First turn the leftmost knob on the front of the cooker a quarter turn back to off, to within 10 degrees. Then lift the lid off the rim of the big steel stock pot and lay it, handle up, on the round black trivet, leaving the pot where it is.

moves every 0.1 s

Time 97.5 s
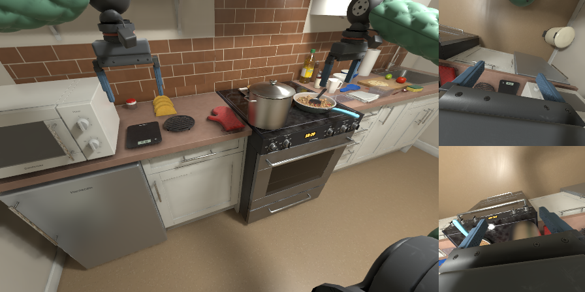C538 R603552409500600500407500464110e673538311 L444545359500600500407500464110e342509286

R499498498500500500460 L499499498
R497505499502500500460
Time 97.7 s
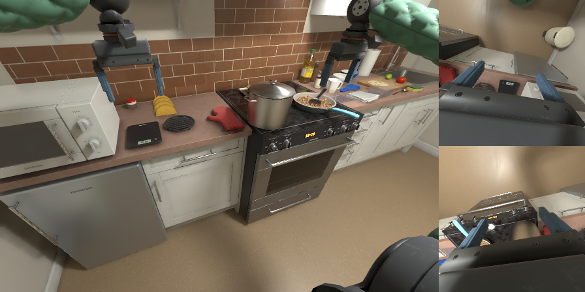C538 R603553409500600501407500464098e673538311 L444545359500600500407500464110e342509286

R495514502506500499460
R492526503510500497475
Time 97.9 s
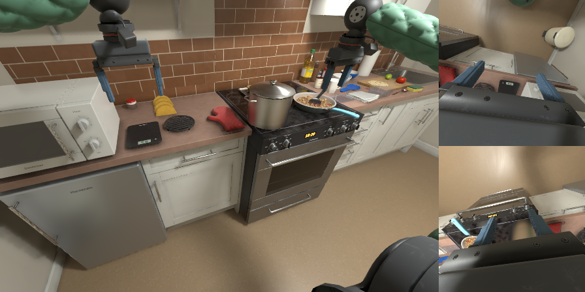C538 R601557410501600506407503464062e673540311 L444545359500600500407500464110e342509286

R490535503513499496500
R488541501514499495500
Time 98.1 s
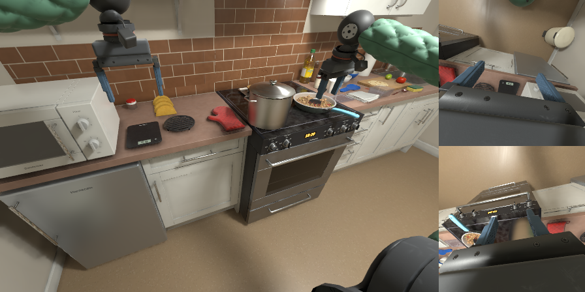C538 R599566411504599517407510464062e675545309 L444545359500600500407500464110e342509286

R488539499512499494500
R488539497511499494500
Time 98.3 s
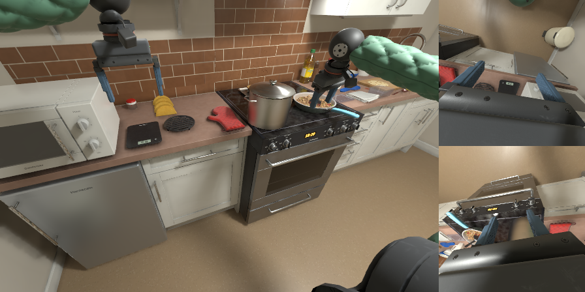C538 R597573411508597523408516464062e676549307 L444545359500600500407500464110e342509286

R488540496511499494500
R489540494510499494500
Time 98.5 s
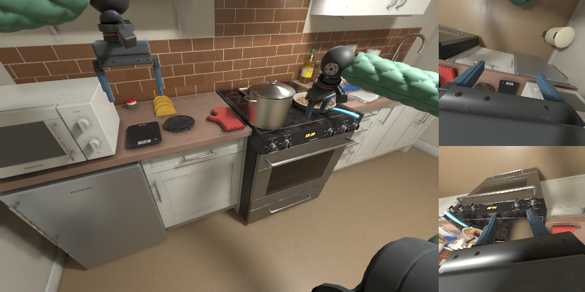C538 R594585410513594533409525466062e677552306 L444545359500600500407500464110e342509286

R489538494510498494500
R489538493509498495500
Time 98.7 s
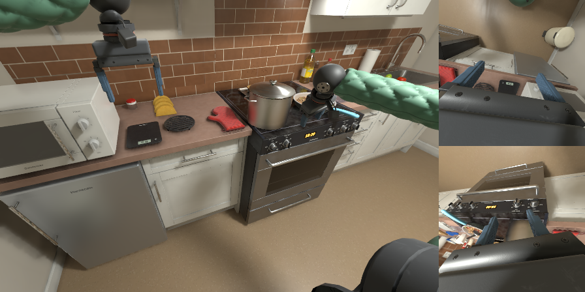C538 R592593409517590540411531466062e677555305 L444545359500600500407500464110e342509286

R489536493509498496500
R489536493509498496500
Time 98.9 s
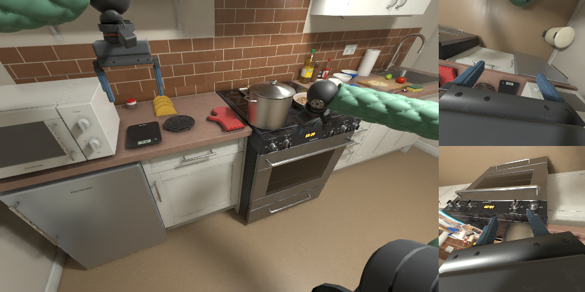C538 R590602408519587546413537468062e678556304 L444545359500600500407500464110e342509286

R490534494508498496500
R491533494508498497500
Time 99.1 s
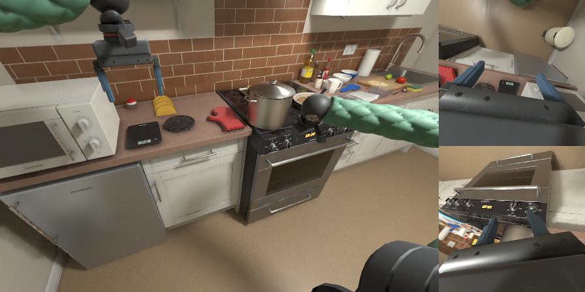C538 R587610407521583551414541469062e678557304 L444545359500600500407500464110e342509286

R491532495509498498500
R492529496509497499500
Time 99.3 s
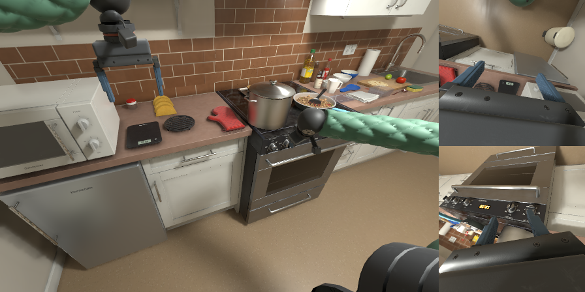C538 R586616407521580556415544470062e678557304 L444545359500600500407500464110e342509286

R492527497509497500500
R493525498509497502500
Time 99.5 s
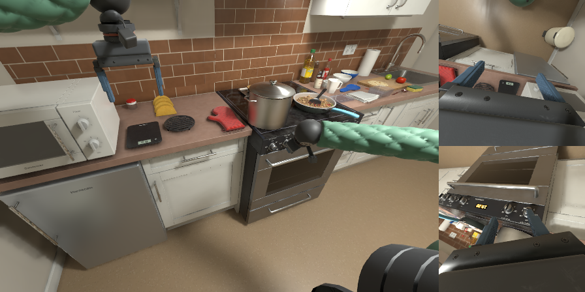C538 R584622406520576562416546471062e677558304 L444545359500600500407500464110e342509286

R494523499509497502500
R495521500509496502500
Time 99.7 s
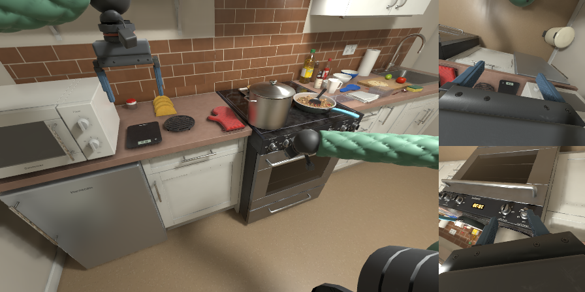C538 R583628406517572567416546472062e677558304 L444545359500600500407500464110e342509286

R495518501509496503500
R495516501509496504500
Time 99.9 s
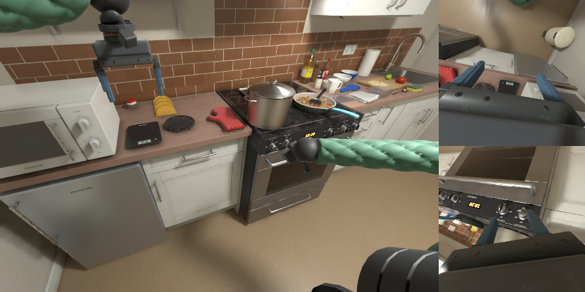C538 R582633407513566574415546473062e678559304 L444545359500600500407500464110e342509286

R495514502510495504500
R496512503509495504500
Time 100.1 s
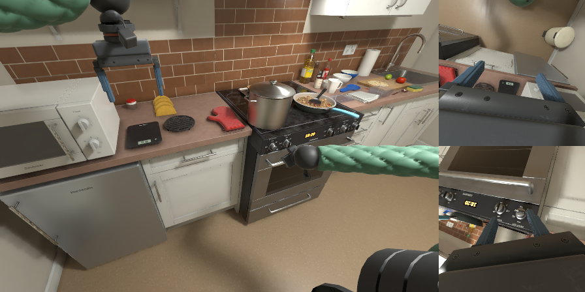C538 R581637408508561579415546473062e678559303 L444545359500600500407500464110e342509286

R497511503509495504500
R497509503509496504500
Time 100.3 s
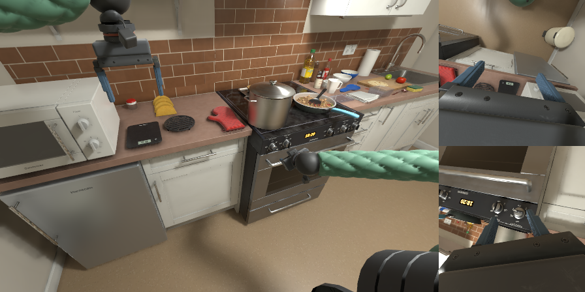C538 R580639409504557582415545473062e678560303 L444545359500600500407500464110e342509286

R497508503508496504500
R497506504508495504500
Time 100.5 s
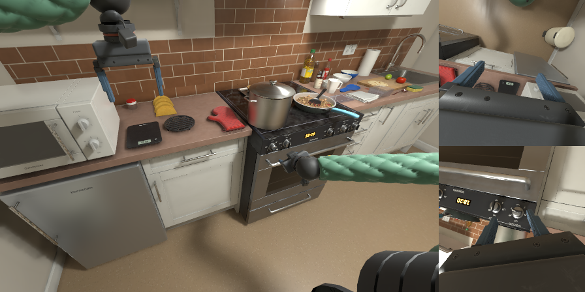C538 R580642410499551586414544473062e678560303 L444545359500600500407500464110e342509286

R498506504508495504500
R499505504508495504500
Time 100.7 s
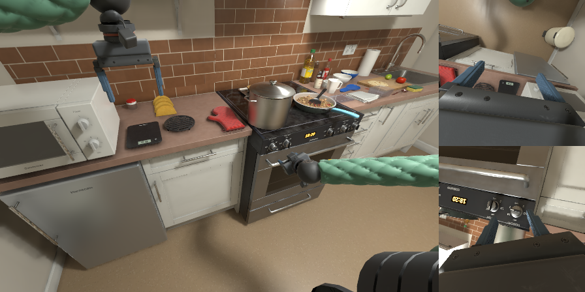C538 R579643411494545589414543473062e678560303 L444545359500600500407500464110e342509286

R498504503508495503500
R498503504508496503500
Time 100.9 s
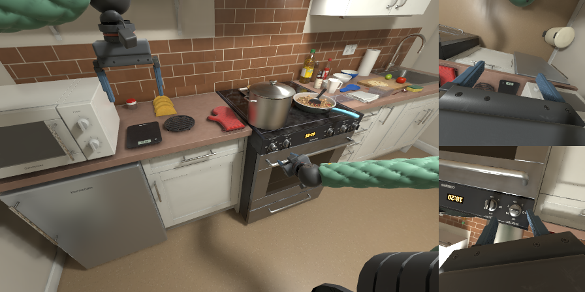C538 R579644412491541591414542472062e678560303 L444545359500600500407500464110e342509286

R499503504508496504500e495499512
R498503504507495504500e495499511
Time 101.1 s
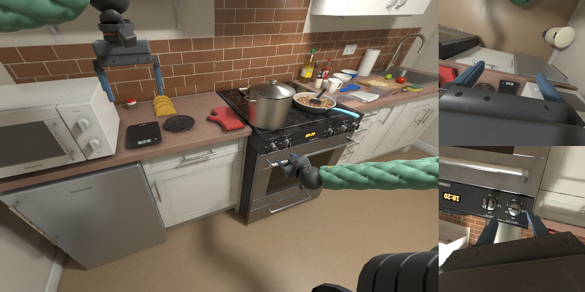C538 R579645413486534593413541472062e677559305 L444545359500600500407500464110e342508286

R499503504508495503500e494498513
R499501505509495503500e494502512 Le503502506
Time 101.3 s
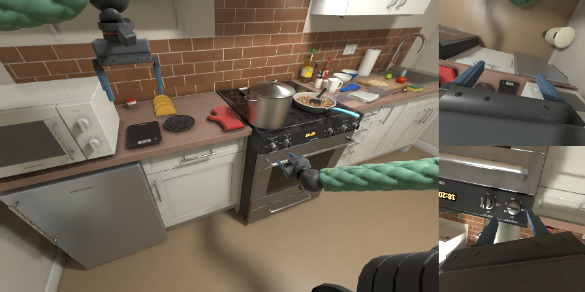C538 R579646414482528594413541471062e677559306 L444544359500600500407500464110e342508286

R499501505509495503500
R499502507511493504500
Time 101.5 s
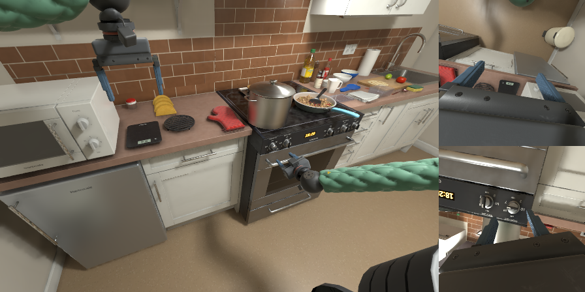C538 R579646415481526595413541471062e676560306 L444544359500600500407500464110e342509286

R499503508513492505500
R499503508512492505500
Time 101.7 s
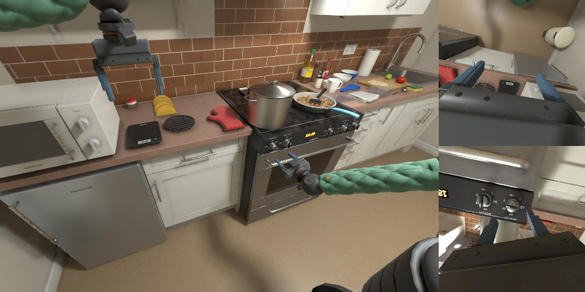C538 R579648418473514595414540469062e675560309 L444544359500600500407500464110e342509287

R498501507510493504500
R499499505509494503500e492506513
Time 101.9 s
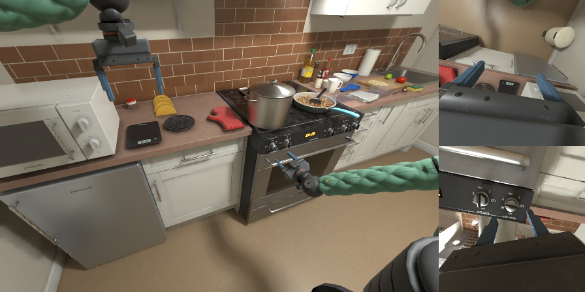C538 R578648419469508595414540468062e674561311 L444545359500600500407500464110e342509286

R499499503508495502500
R500499501505497501500
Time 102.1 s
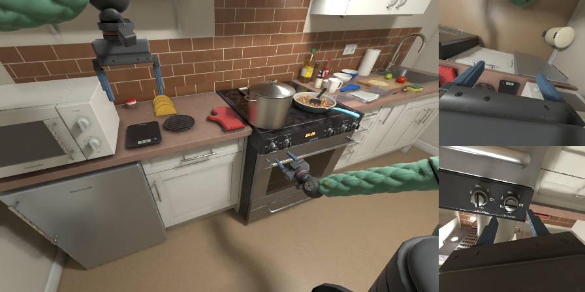C538 R578648420464501593415541467062e673562312 L444544359500600500407500464110e342509286

hold
R500497499
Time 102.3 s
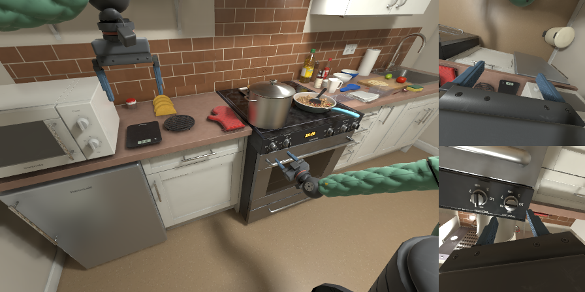C538 R578648420464500593415541467062e673562313 L444544359500600500407500464110e342509286

hold
hold
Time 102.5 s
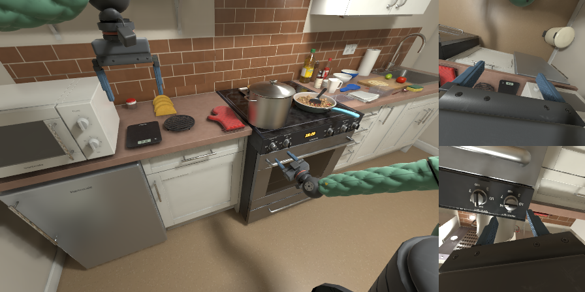C538 R578648420464500593415541467062e673562313 L444544359500600500407500464110e342509286

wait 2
R500497498
hold
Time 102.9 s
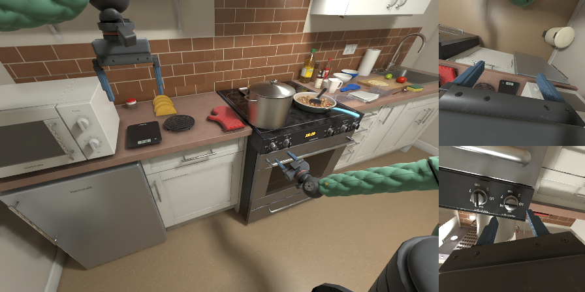C538 R578648420464500593415541467062e673562313 L444545359500600500407500464110e342509286

R499497498
hold
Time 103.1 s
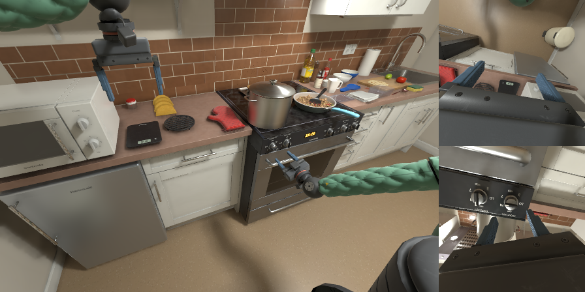C538 R578648420464500593415541467062e673562313 L444544359500600500407500464110e342509286

hold
R497499507500500500493
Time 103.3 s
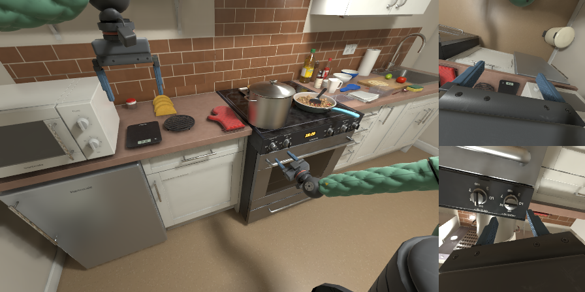C538 R578648420464500593415541467062e673562313 L444544359500600500407500464110e342509286

R495500517
R491500526
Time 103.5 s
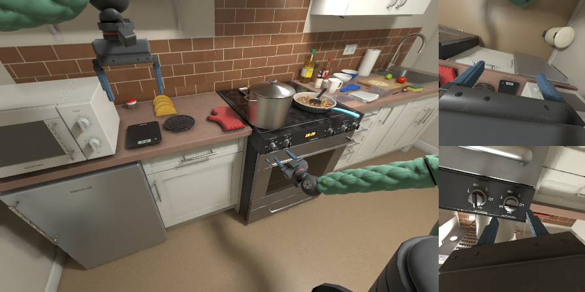C538 R577648424464500593415541467055e671563316 L444544359500600500407500464110e342509286

R488500532
R489499529
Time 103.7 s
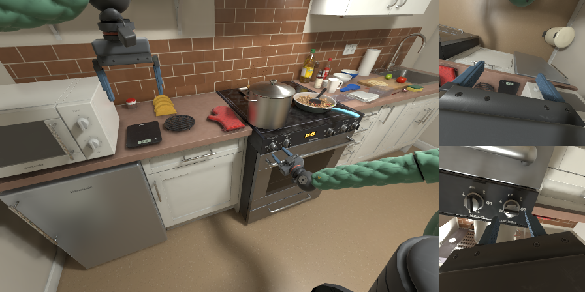C538 R575648429464500593415541467055e668564321 L444545359500600500407500464110e342509286

R491498522
R493497515
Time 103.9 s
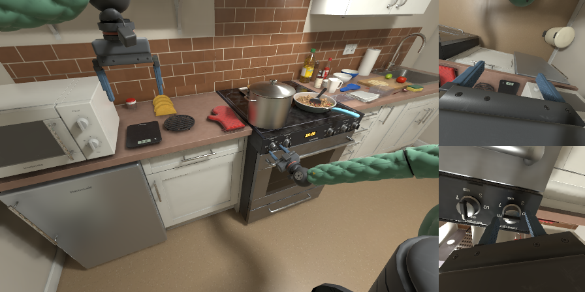C538 R573649436464500593415541467055e666564324 L444545359500600500407500464110e343509286

R495497510
R497498505 L500498498
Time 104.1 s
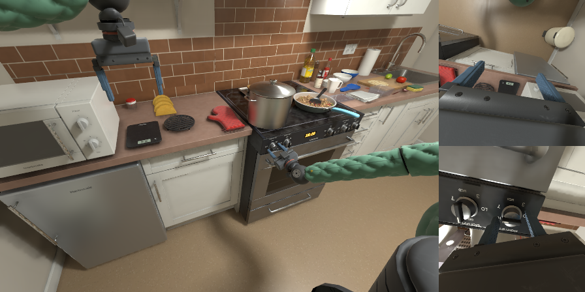C538 R572648439464500593415541467055e664565326 L444544359500600500407500464110e342508286

hold
hold
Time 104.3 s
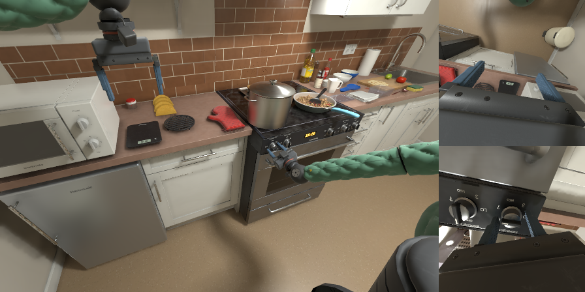C538 R571648440464500593415541467055e664565327 L444544359500600500407500464110e343508286

R500498498501500500460
R500498498501500500460
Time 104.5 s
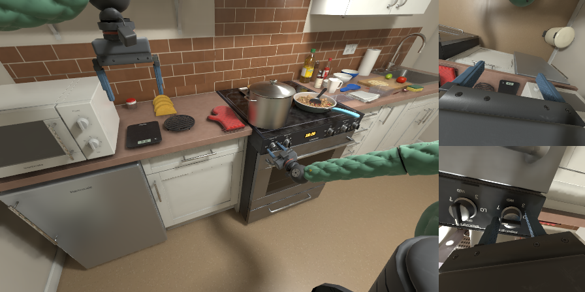C538 R571649439464500593415541467051e664565326 L444544359500600500407500464110e343508286

R500498499500500500460 L499499498
R499498499500500500490
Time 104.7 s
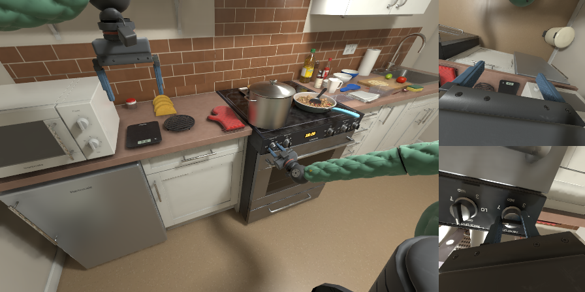C538 R572648440464500593415541467040e664565327 L444544359500600500407500464110e343509286

R499498499500500500490
R499498499500500500490
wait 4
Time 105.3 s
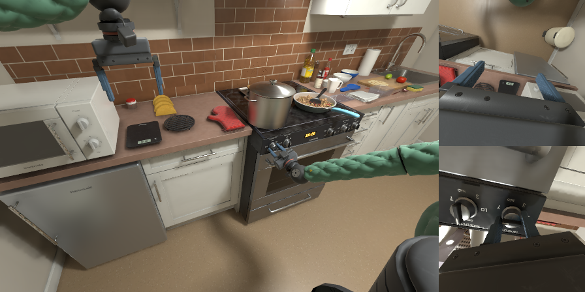C538 R572648440464500593415541467040e664565327 L444545359500600500407500464110e342509286

R499498499505500487500
R499498499510500473500
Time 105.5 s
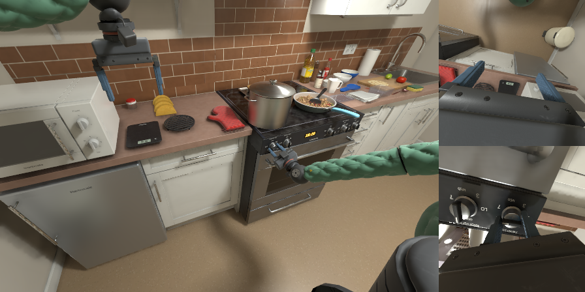C538 R572648440464500593418548469040e664565327 L444544359500600500407500464110e342509286

R499498499514500462500e494499508
R499498499516500456500
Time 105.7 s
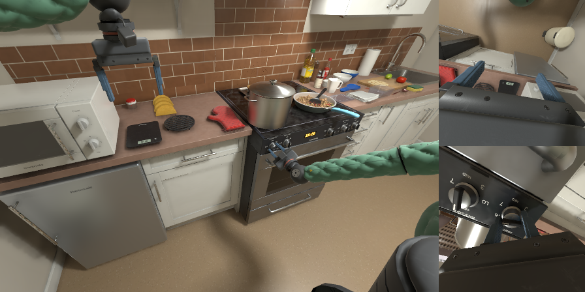C538 R572649440464500593434571475040e664565327 L444545359500600500407500464110e342509286

R499498499518500451500e493497510
R499499499518500451500
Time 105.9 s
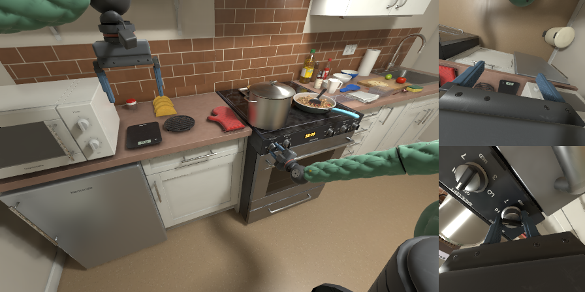C538 R572649440464500593464592486040e663564327 L444545359500600500407500464110e342509286

R499499499518500452500
R499499499517500456500
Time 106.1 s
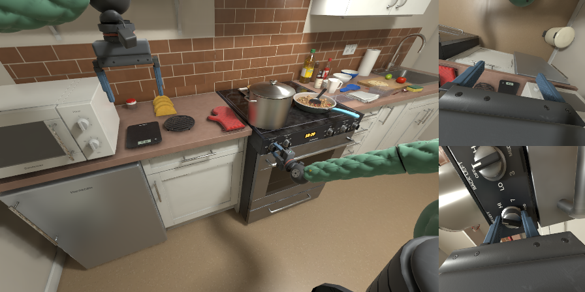C538 R572649440464500593490599497040e663564328 L444545359500600500407500464110e342509286

R499499499514500464500
R499499499510500474500e497504504
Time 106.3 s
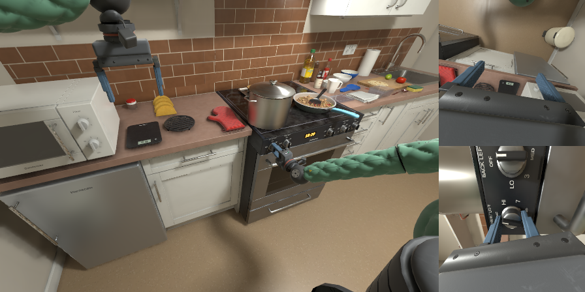C538 R572649440464499593521597508040e663564328 L444545359500600500407500464110e342509286

R499499499505500484500
hold
